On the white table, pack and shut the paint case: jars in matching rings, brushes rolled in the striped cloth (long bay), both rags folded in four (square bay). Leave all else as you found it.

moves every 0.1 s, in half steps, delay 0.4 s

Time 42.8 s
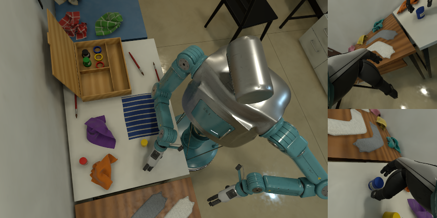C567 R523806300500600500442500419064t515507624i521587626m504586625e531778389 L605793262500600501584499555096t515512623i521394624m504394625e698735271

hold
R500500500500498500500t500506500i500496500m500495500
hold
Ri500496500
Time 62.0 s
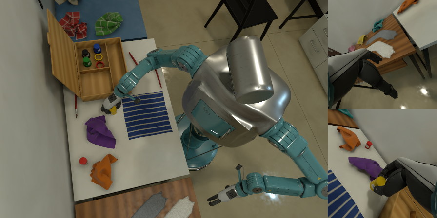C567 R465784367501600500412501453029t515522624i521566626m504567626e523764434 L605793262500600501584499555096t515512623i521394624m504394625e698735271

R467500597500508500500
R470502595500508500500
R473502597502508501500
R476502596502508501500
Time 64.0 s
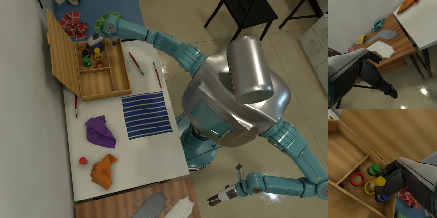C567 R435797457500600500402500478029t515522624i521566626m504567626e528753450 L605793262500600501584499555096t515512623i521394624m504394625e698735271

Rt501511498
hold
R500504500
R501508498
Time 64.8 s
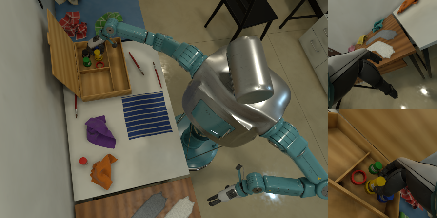C567 R435800457500600500402500478030t515522625i521566625m504567626e528754449 L605793262500600501584499555096t515512623i521394624m504394625e698735271

R500510500
R500510500
R500510500
R500512500
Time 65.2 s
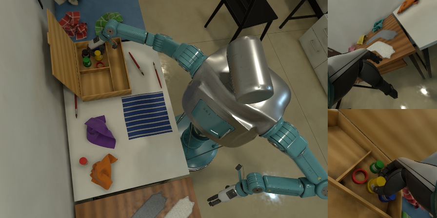C567 R436802457500600500402500478030t515522625i521566625m504567626e528754449 L605793262500600501584499555096t515512623i521394624m504394625e698735271

R500510500
R500510500
R500500500t501513497i499493498
hold
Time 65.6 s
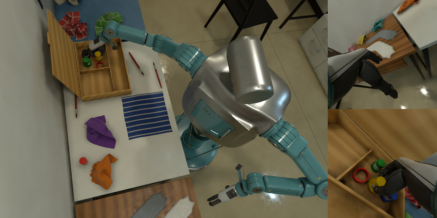C567 R436804457500600500402500478030t515522625i521566625m504567626e528755448 L605793262500600501584499555096t515512623i521394624m504394625e698735271

hold
Rt500513497m501495498
hold
hold
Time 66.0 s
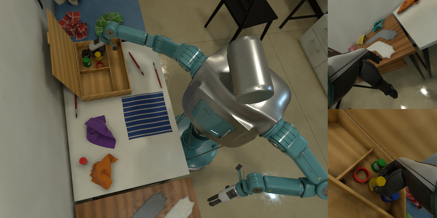C567 R436805457500600500402500478029t516522625i521566625m503567626e528755448 L605793262500600501584499555096t515512623i521394624m504394625e698735271

Rt500508499i500496499m500497499
Rt500501500i500499500m500499500
Rt500499500i500501500m500501500
Rt500499500i500502500m500502500
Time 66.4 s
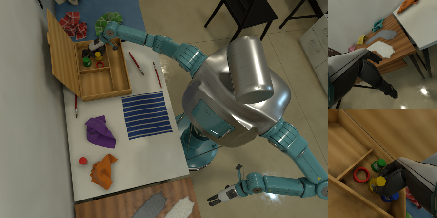C567 R435805457500600500402500478030t515522624i521566625m504567626e528755448 L605793262500600501584499555096t515512623i521394624m504394625e698735271

Rt500498500i500502500m500502500
Rt500498500i500503500m500503500
Rt500494500i500507500m500508500
Rt500497500i500507500m500507499
Rt500499500
Rt500502500
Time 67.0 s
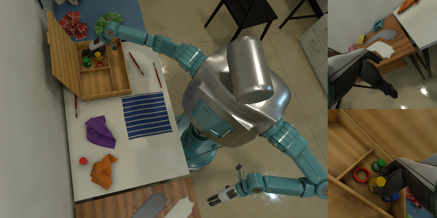C567 R436805457500600500402500478036t515519625i521569625m504570626e528755448 L605793262500600501584499555096t515512623i521394624m504394625e698735271

hold
hold
hold
hold
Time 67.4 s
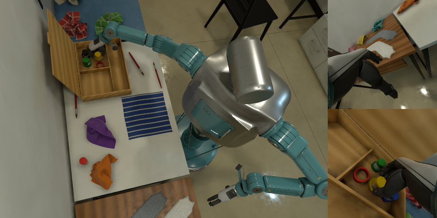C567 R436805457500600500402500478043t515518625i521576625m504576625e528755448 L605793262500600501584499555096t515512623i521394624m504394625e698735271

R501474498t500496500i500504500m500504500
R503446497t500490500i500510500m500509500
R505424491t500490500i500510500m500509500
R509418478
R512434447500498500500
R515460418500494500500
R518482402499492497500
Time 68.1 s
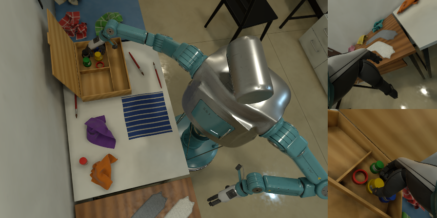C567 R436795456500600500402500478058t515511625i521583626m504583625e529753450 L605793262500600501584499555096t515512623i521394624m504394625e698735271

R518490398498492499500
R518496398498492499500
R518498398498490499500
R516500397500490500500
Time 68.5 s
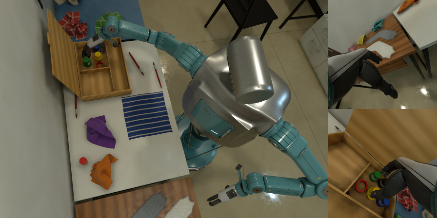C567 R439785441500600501403500475063t515508625i521586625m504586625e531753451 L605793262500600501584499555096t515512623i521394624m504394625e698735271

R516500397500492500500
R516500397498492499500
R518500398498492499500
R516500397500492500500
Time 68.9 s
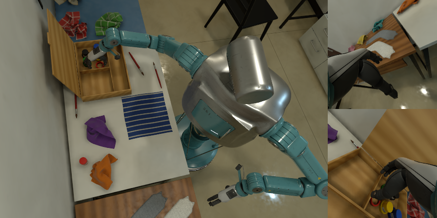C567 R443785419500600501405500469063t515508625i521586625m504586625e531757448 L605793262500600501584499555096t515512623i521394624m504394625e698735271

R512500397500492500500
R508502396498492499500
R503502396497492501500
R501504397497490501500
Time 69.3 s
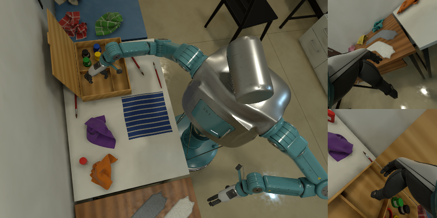C567 R446785400500600500407500464063t515508625i521586625m504586625e526759443 L605793262500600501584499555096t515512623i521394624m504394625e698735271

R497504396500488500500
R493504396500488500500
R490506398498488499500
R488506397498488499500
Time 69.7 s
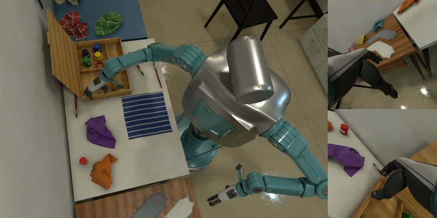C567 R447785376500600500409500458063t515508625i521586625m504586625e518760435 L605793262500600501584499555096t515512623i521394624m504394625e698735271

R484506397500488500500
R482506397499488502500
R482508397497488501500
R483508399497488501500
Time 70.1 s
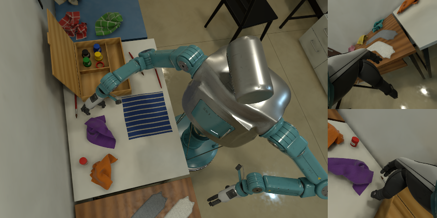C567 R445787354501600500413501450063t515508625i521586625m504586625e507761421 L605793262500600501584499555096t515512623i521394624m504394625e698735271

R483508399500488500500
R481508398500488500500
R481510398497486501500
R483516399497486501500
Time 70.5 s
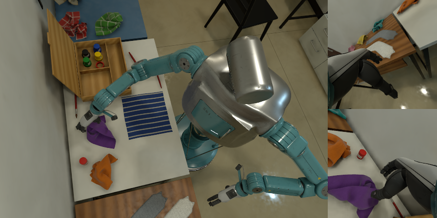C567 R441788333500600500418500443063t515508625i521586625m504586625e501761403 L605793262500600501584499555096t515512623i521394624m504394625e698735271

R483526406499488502500
R488548427499492502500
R493570452
R496572477
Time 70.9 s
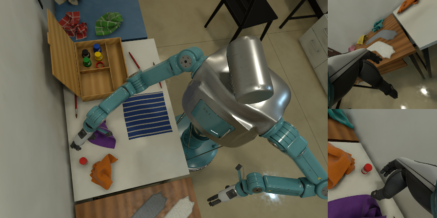C567 R438791311501600500424501435063t515508625i521586625m504586625e498757384 L605793262500600501584499555096t515512623i521394624m504394625e698735271

R498558493
R499534502
hold
hold
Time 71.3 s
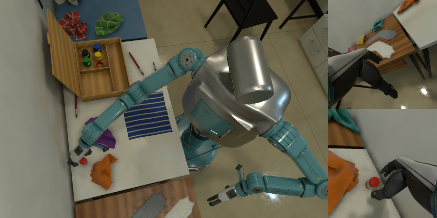C567 R436802300500600500426500433063t515508625i521586625m504586625e499754372 L605793262500600501584499555096t515512623i521394624m504394625e698735271

hold
Rt500505500i500495500m500495500
hold
Rt500505500i500495500m500495500
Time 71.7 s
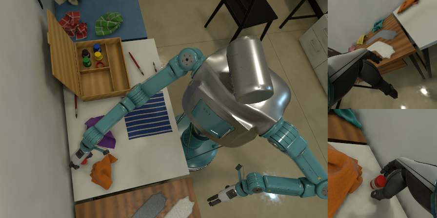C567 R435807300500600500426500433063t515508625i521586625m504586625e500754371 L605793262500600501584499555096t515512623i521394624m504394625e698735271

Rt500504500i500495500m500495500
Rt500504500i500495500m500495500
Rt500504500i500495500m500495500
Rt500504500i500495500m500495500
Rt500504500i500495500m500495500
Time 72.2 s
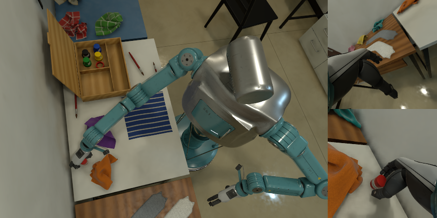C567 R435807300500600500426500433053t515513625i521580625m504580625e500754371 L605793262500600501584499555096t515512623i521394624m504394625e698735271

Rt500504500i500495500m500495500
Rt500504500i500495500m500495500
Rt500505500i500495500m500495500
Rt499505500i500495500m500495500
